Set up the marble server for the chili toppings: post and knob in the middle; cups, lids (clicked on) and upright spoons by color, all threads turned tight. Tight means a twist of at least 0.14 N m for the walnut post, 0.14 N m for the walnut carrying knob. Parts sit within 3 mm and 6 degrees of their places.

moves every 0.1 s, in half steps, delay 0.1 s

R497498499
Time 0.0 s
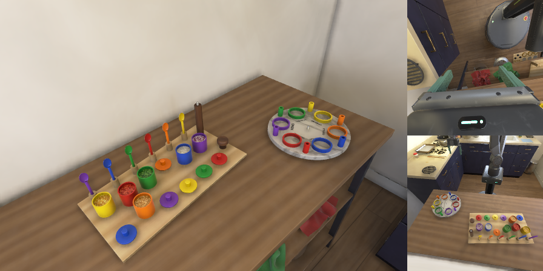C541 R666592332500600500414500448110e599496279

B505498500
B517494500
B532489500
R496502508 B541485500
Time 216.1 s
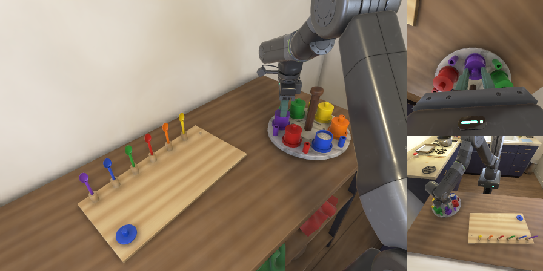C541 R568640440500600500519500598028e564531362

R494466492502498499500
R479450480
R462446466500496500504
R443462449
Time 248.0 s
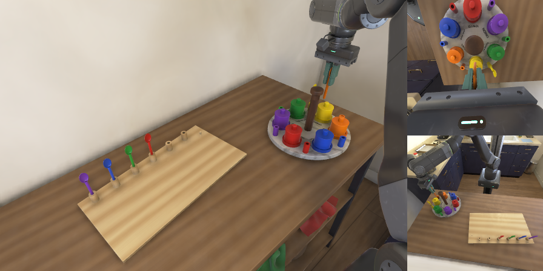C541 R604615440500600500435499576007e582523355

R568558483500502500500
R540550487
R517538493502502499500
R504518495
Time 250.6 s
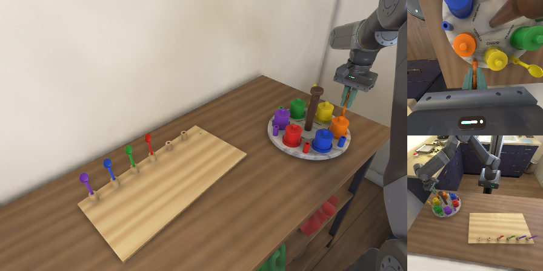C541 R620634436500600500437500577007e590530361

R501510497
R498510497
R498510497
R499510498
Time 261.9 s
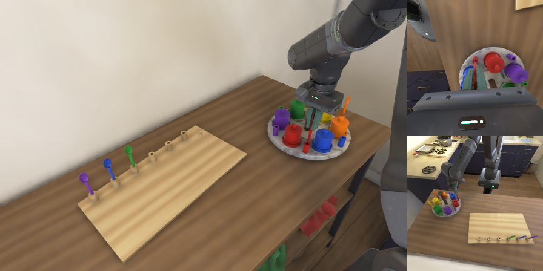C541 R579629403500600500436500577007e570508335

hold
hold
R499500498
R498504497
R498508497
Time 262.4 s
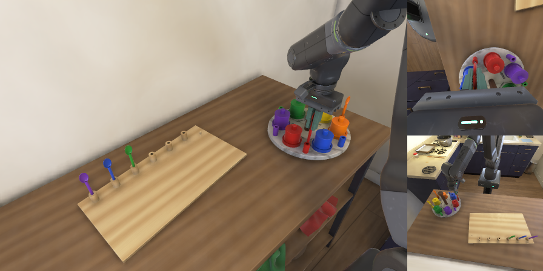C541 R579629403500600500436500577007e570508335

R499510498
R501510497
R501508497
R499508496
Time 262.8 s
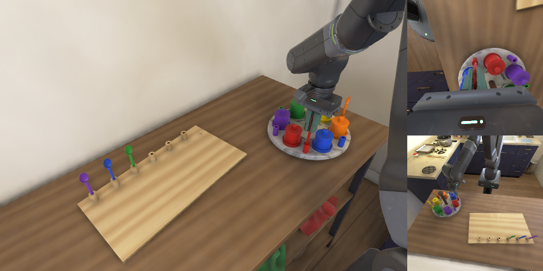C541 R579631403500600500436500577007e570509336

R498510497
R499510498
R501510497
R501510497
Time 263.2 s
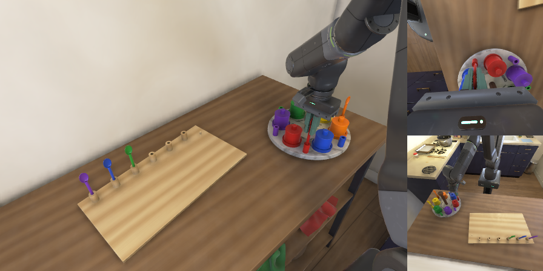C541 R579634403500600500436500577007e570510338

R501510497
R501510497
R499510498
R499510498
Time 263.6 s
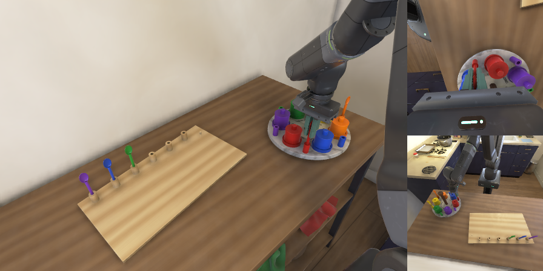C541 R579636403500600500436500577007e570511339

R501510497
R501508497
R499506498
R499504498500502500517
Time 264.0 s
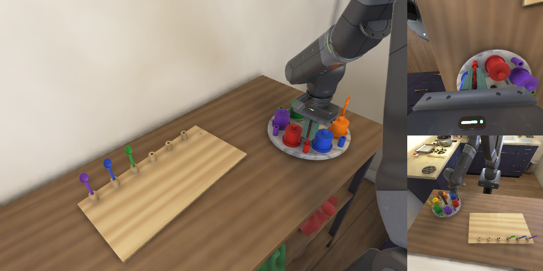C541 R579639403500600500436500577007e569512341

hold
hold
hold
hold
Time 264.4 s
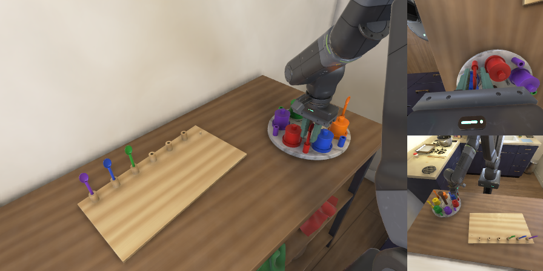C541 R579639403500600500437500578024e569512342

hold
hold
hold
R501482497
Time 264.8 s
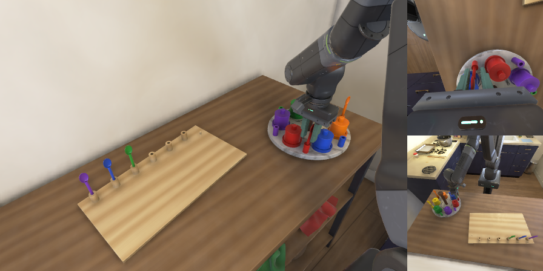C541 R579639403500600500437500578024e569512342

R501462497
R499438496
R498420497
R485414496500498500500
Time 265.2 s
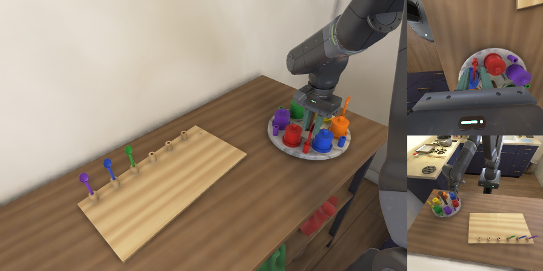C541 R579630403500600500437500578024e570509337

R468420495
R447442493500498500500
R429468493
R411488491500498500500
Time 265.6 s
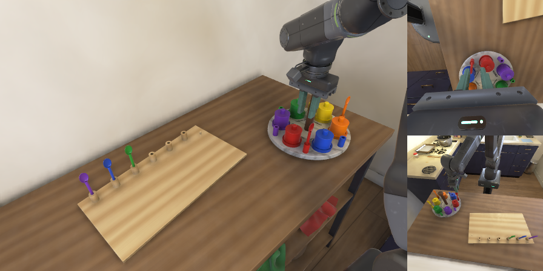C541 R570615402500600500436500577024e568503327

R399496491
R394498490500498500500
R393498489501496502500
R394498490
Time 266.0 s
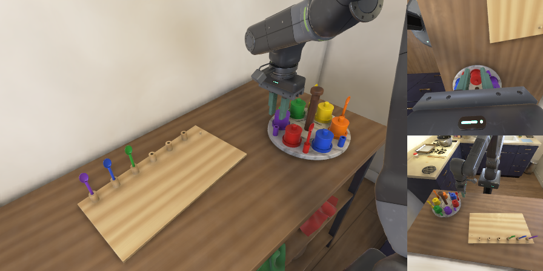C541 R548614400501600500435501576024e561503325

R396500489
R396500489500498500500
R394498490
R394500490498498501500
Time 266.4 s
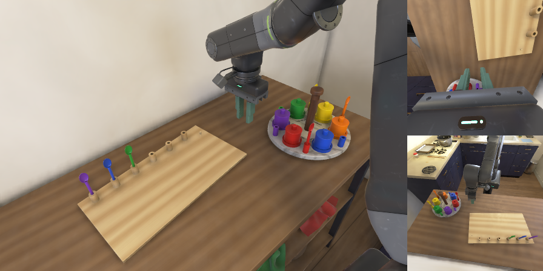C541 R525614399501600500433500575024e551505324

R396500489499498503500
R396498489501498502500
R396498489501498502500
R396500489500496500500
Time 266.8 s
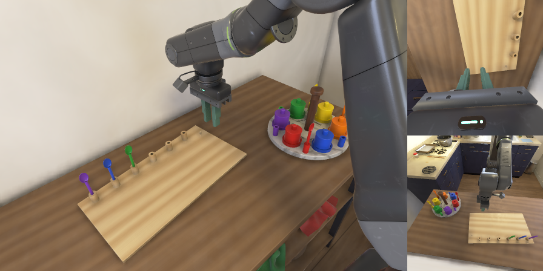C541 R501614397500600500432500574024e540509325

R396498489
R394498490
R395500492499498503500
R397500491
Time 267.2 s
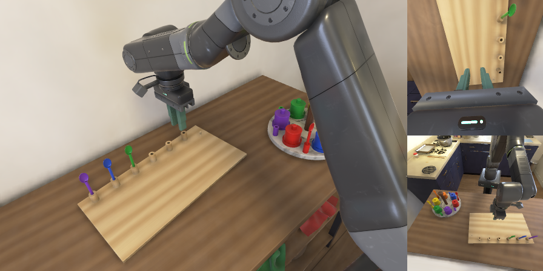C541 R477614395501600500431501572024e528516326

R396500489501498502500
R396504489501498502500
R399512491500498500500
R411524493500498500500
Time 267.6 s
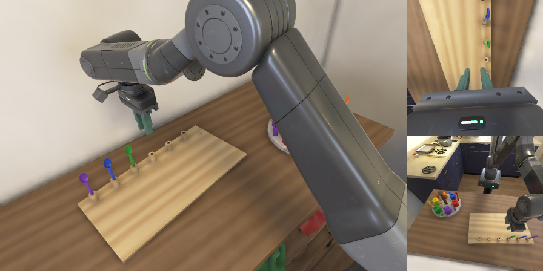C541 R454615393500600500430500571024e515525327

R425536493501498502500
R452538494499498503500
R481532496
R497516499
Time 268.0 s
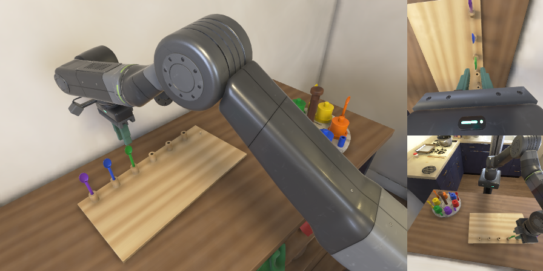C541 R440623392501600500429501570024e504538329

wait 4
R504498499
hold
R504498499
hold
hold
R503508501
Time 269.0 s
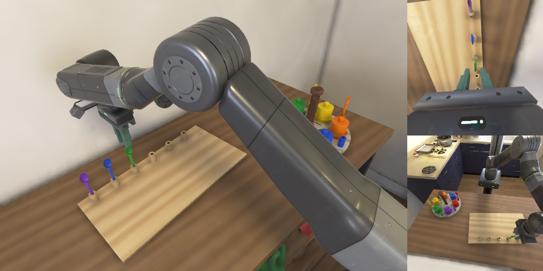C541 R440624392500600500429500570024e503539329

R504524502
R504542502
R503554501
R503554498
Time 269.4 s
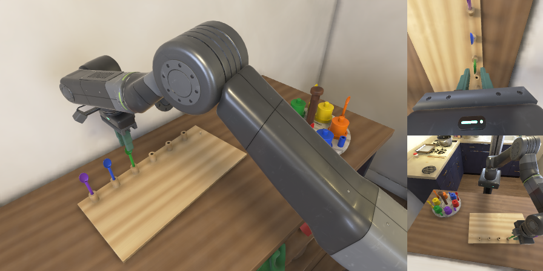C541 R440630392500600500429500570024e502541330

R503546498
R502534499
R503522501
R503510501
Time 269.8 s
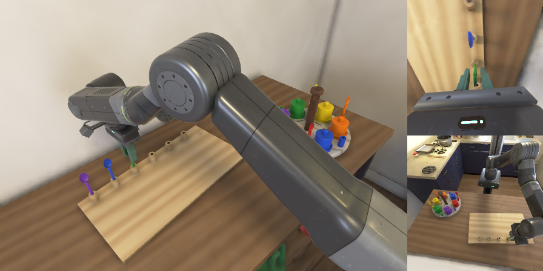C541 R440640392500600500429500570024e500545332

hold
R503498498
R503498498500500500476
hold
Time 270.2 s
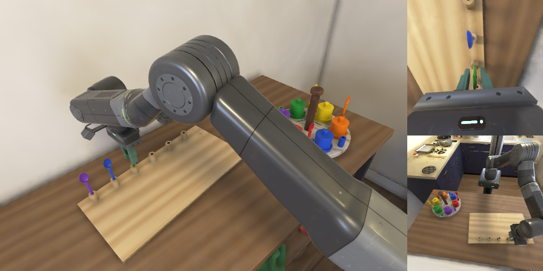C541 R440642392500600500429500570024e500545332

hold
hold
hold
hold
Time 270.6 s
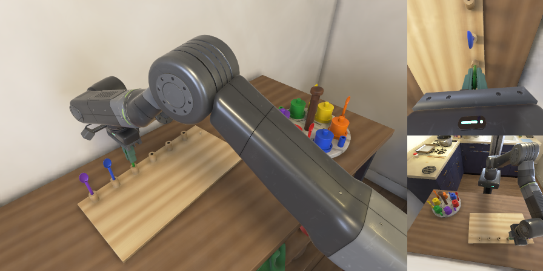C541 R440642392500600500429500570007e500545332

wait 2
R502490499
R502474499
R503454501
R503438501
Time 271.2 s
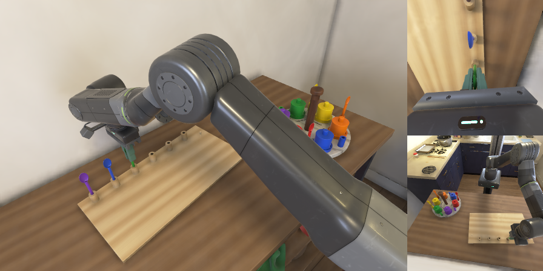C541 R440640392500600500429500570007e500544332

R512434504
R530438511
R552452523500502500500
R574472534
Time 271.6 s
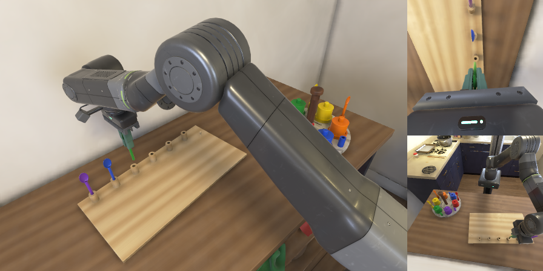C541 R442626393500600500429500570007e504538330

R589486541500502500500
R595494544
R598498544500502500500
R599498546
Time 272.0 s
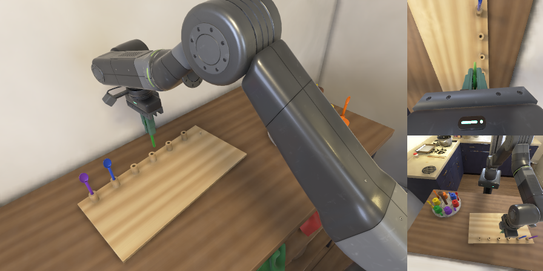C541 R460623402500600500430500571007e514531334

R598498547502502499500
R599498546502504499500
R599498546
R598498544500502500500
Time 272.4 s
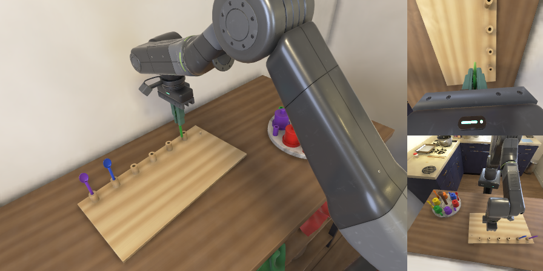C541 R482623412500600500431500573007e525526339

R597498545
R597498545500502500500
R597498545
R598498544502502499500
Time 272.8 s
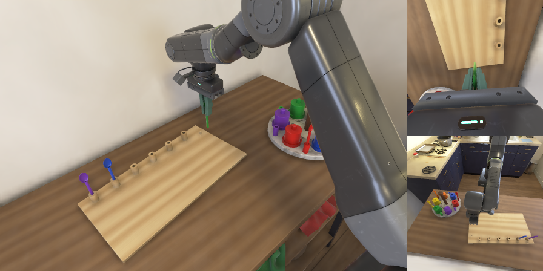C541 R503623422500600500432500574007e535525344

R598498544501504497500
R597498545
R597498545500502500500
R597498543
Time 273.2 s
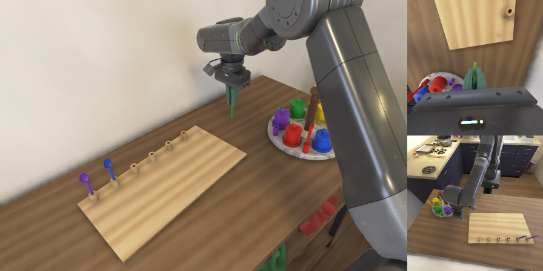C541 R524623433500600500434500575007e544526351

R597498543500502500500
R597498545
R597498545502502499500
R595498544502504499500
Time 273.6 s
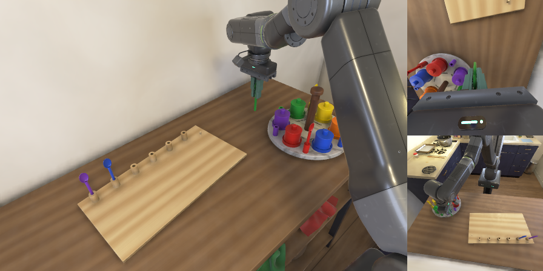C541 R546622443500600499435500576007e554529357

R591502542
R584514537500502500500
R564524529
R535528515
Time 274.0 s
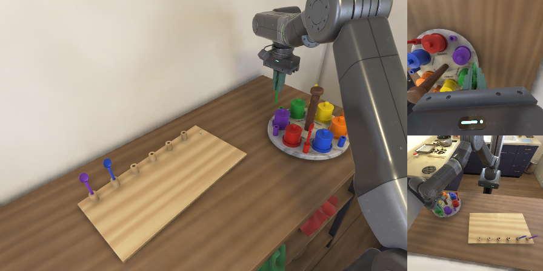C541 R566624453500600500436500577007e563535365

R512522504
R502508499
hold
hold
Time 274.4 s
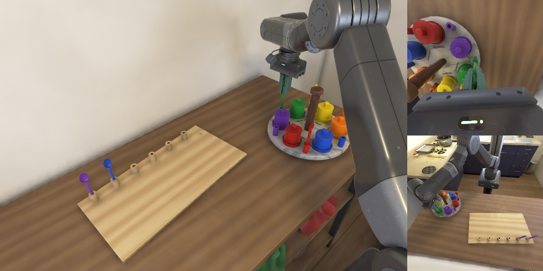C541 R571629455500600500436500577007e565539368

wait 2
R497498495
R495498496
hold
R498498497
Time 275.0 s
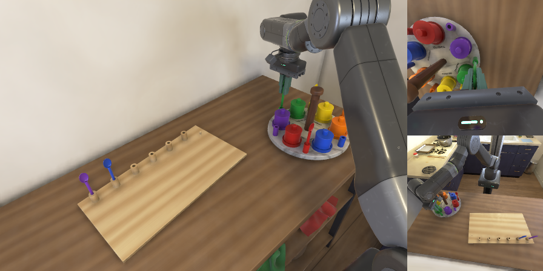C541 R570629455500600500436500577007e565539368

hold
hold
R501500497
R502504499
R502508499
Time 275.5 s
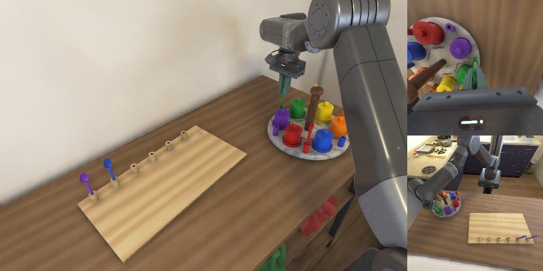C541 R570629455500600500436500577007e565539368

R501508497
R501510497
R499510498
R499510498
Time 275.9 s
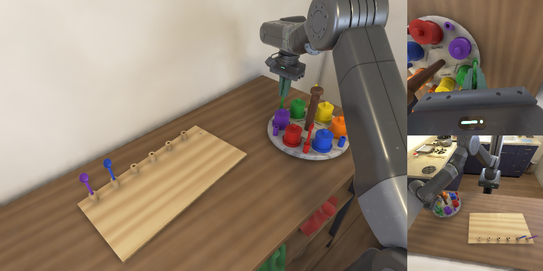C541 R571632455500600500436500577007e565540368

R498508497
R499508496
R501508497
R501508497
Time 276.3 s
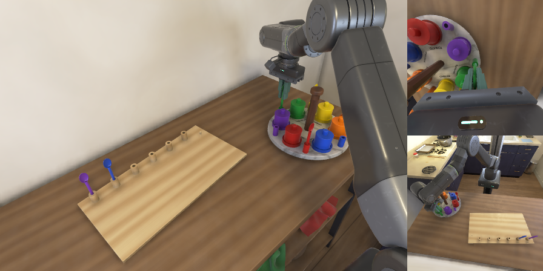C541 R570634455500600500436500577007e565540369

R499508498
R498510497
R499510496
R501510497
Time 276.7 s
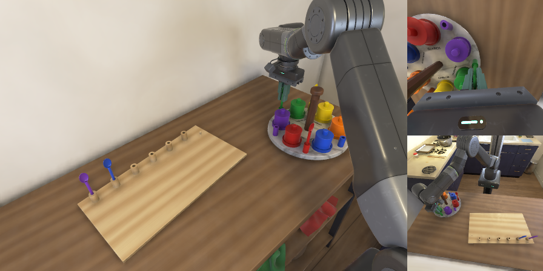C541 R570637455500600500436500577007e565541370

R501510497
R499508498
R499506498500500500517
hold
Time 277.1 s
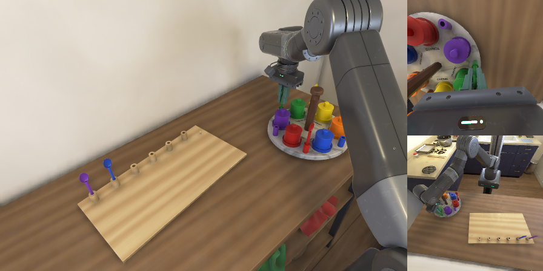C541 R570639455500600500436500577007e565542370

hold
hold
R499498496
hold
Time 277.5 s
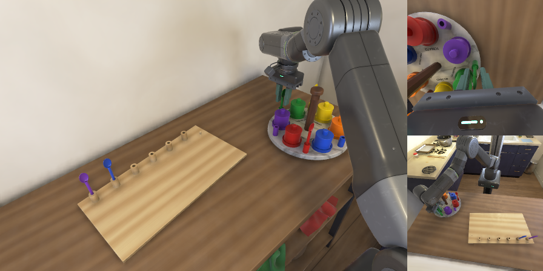C541 R570639455500600500436500577024e565543370

hold
hold
hold
R499482498
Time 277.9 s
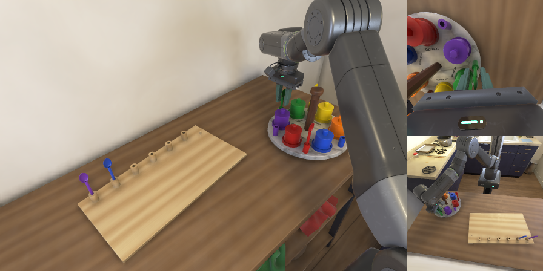C541 R570639455500600500436500577024e565543370

R498464497
R494444492
R485432486
R464430472
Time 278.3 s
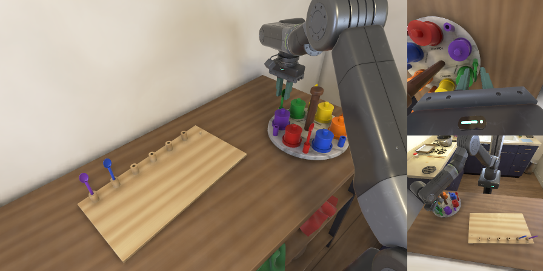C541 R570631454500600500436500577024e565540368

R442438455500498500500
R427450443
R420460436500498500500
R415470437500498500500
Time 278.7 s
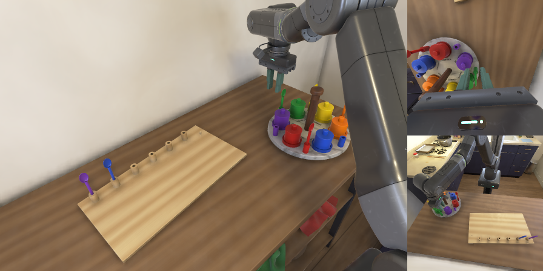C541 R556619444500600500435500576024e560529359

R413478436500498500500
R411486437500498500500
R411490437
R410494440500498500500
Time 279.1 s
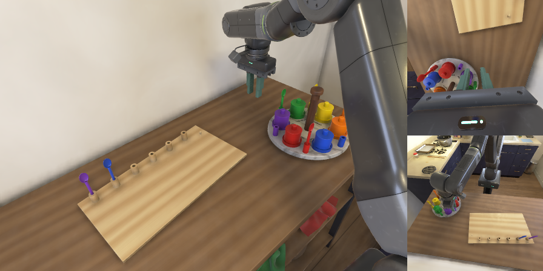C541 R537615431500600500434500575024e552520348

R409496441
R407498442498498501500
R407498442
R408500444500498500500
